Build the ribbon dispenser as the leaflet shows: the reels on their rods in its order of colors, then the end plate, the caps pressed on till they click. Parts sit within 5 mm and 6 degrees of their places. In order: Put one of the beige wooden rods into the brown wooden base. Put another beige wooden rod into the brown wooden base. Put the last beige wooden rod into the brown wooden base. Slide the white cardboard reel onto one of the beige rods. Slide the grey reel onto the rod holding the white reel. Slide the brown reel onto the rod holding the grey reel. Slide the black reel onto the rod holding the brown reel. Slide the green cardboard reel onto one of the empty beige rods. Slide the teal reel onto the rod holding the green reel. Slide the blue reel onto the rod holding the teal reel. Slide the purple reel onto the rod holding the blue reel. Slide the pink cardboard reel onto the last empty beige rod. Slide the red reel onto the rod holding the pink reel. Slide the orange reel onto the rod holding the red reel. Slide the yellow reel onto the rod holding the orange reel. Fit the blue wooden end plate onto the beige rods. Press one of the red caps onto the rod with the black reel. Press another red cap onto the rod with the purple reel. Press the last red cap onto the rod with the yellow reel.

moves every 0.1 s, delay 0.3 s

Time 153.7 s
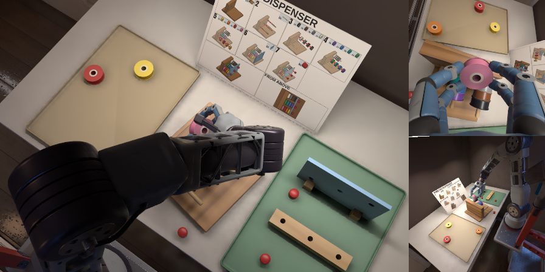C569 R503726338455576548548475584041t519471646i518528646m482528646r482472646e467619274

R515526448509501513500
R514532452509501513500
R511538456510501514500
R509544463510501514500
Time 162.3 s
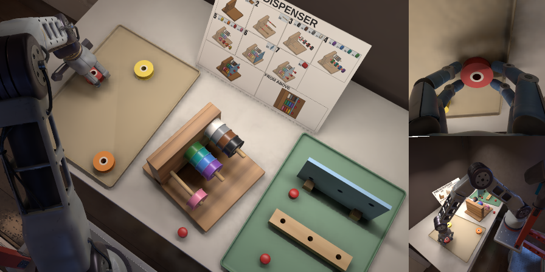C569 R420775408511599513423500564048t519468646i518532646m482532646r482468646e425646334

Rt500504499i500492498m500492498r500508498
R500496500t500510498i500484496m500485496r500515496
R501490500t500514497i500479494m500479494r500521494
R502477500500502502500i500481494m500481494
R505466498500503504500
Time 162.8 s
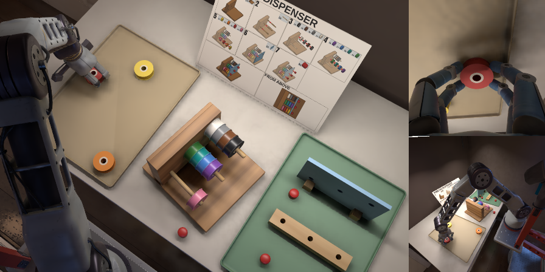C569 R420775408511598513423500564042t519470646i518529646m482528646r482471646e425647334

R510456494501505508500
R516452489501507512500m500482495
R523451482501509514500
R529456476501510515500
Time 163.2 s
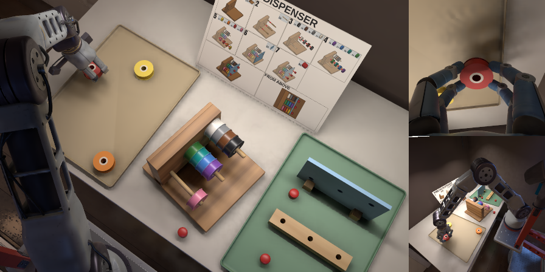C569 R421764407507599513425497566040t519472646i518528646m482527646r482472646e427642330

R534461470501510515500
R537467466501509515500
R538472462501509515500
R540476461501510515500
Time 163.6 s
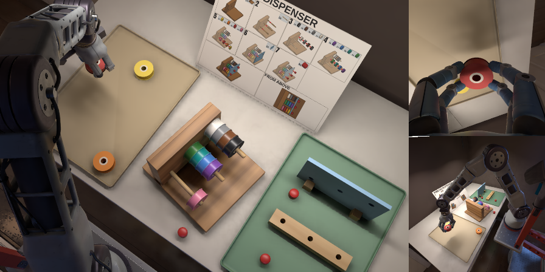C569 R432743397487598516439479576040t519472646i518528646m482527646r482472646e440628310

R541480459500510515500
R541484458500509515500
R541487457501509515500
R541489456501510514500
